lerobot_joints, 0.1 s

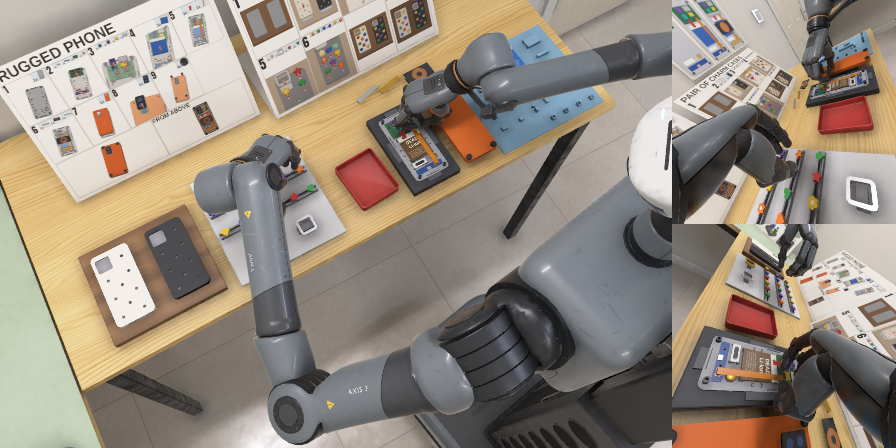R joints 36 60 -56 123 53 -48 14, 507 -77 44, 2 3 -100, 59 81 4, 5, tips 18 31 107, 25 61 109, 6 44 75, -13 40 67. L joints 19 50 -12 108 84 -70 -31, 560 211 104, 4 -18 -98, -49 86 -17, 21, tips 17 -28 123, 25 -66 125, 6 -65 125, -14 -66 121. Torso joints 628. Base. Camera 62 438 1147, 32 -21 -93, -61 -79 -3
{"right_j1.pos": 35.9, "right_j2.pos": 60.4, "right_j3.pos": -56.3, "right_j4.pos": 122.5, "right_j5.pos": 52.7, "right_j6.pos": -47.8, "right_j7.pos": 14.2, "right_grip.pos": 5, "right_thumb_x.pos": 17.5, "right_thumb_y.pos": 31.3, "right_thumb_z.pos": 107.5, "right_index_x.pos": 25.2, "right_index_y.pos": 60.6, "right_index_z.pos": 108.7, "right_middle_x.pos": 5.6, "right_middle_y.pos": 44.0, "right_middle_z.pos": 75.0, "right_ring_x.pos": -13.1, "right_ring_y.pos": 40.2, "right_ring_z.pos": 66.7, "left_j1.pos": 18.9, "left_j2.pos": 50.4, "left_j3.pos": -11.9, "left_j4.pos": 108.4, "left_j5.pos": 83.6, "left_j6.pos": -70.1, "left_j7.pos": -31.1, "left_grip.pos": 21, "left_thumb_x.pos": 17.0, "left_thumb_y.pos": -28.3, "left_thumb_z.pos": 123.2, "left_index_x.pos": 25.2, "left_index_y.pos": -65.7, "left_index_z.pos": 124.7, "left_middle_x.pos": 5.6, "left_middle_y.pos": -65.1, "left_middle_z.pos": 124.7, "left_ring_x.pos": -14.3, "left_ring_y.pos": -66.1, "left_ring_z.pos": 121.1, "t1.pos": 628.5, "forward.pos": 0.0, "left.pos": 0.0, "turn_left.pos": 0.0}

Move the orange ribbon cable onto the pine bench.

{"right_j1.pos": 36.7, "right_j2.pos": 60.0, "right_j3.pos": -57.6, "right_j4.pos": 122.0, "right_j5.pos": 55.8, "right_j6.pos": -46.9, "right_j7.pos": 9.3, "right_grip.pos": 5, "right_thumb_x.pos": 17.6, "right_thumb_y.pos": 31.3, "right_thumb_z.pos": 107.6, "right_index_x.pos": 25.1, "right_index_y.pos": 60.4, "right_index_z.pos": 109.1, "right_middle_x.pos": 5.6, "right_middle_y.pos": 44.0, "right_middle_z.pos": 74.7, "right_ring_x.pos": -13.1, "right_ring_y.pos": 40.2, "right_ring_z.pos": 66.3, "left_j1.pos": 18.9, "left_j2.pos": 50.4, "left_j3.pos": -11.9, "left_j4.pos": 108.4, "left_j5.pos": 83.6, "left_j6.pos": -70.1, "left_j7.pos": -31.1, "left_grip.pos": 22, "left_thumb_x.pos": 16.9, "left_thumb_y.pos": -28.8, "left_thumb_z.pos": 123.3, "left_index_x.pos": 24.9, "left_index_y.pos": -65.9, "left_index_z.pos": 124.8, "left_middle_x.pos": 5.6, "left_middle_y.pos": -65.0, "left_middle_z.pos": 124.5, "left_ring_x.pos": -14.6, "left_ring_y.pos": -66.1, "left_ring_z.pos": 121.2, "t1.pos": 628.5, "forward.pos": 0.0, "left.pos": 0.0, "turn_left.pos": 0.0}
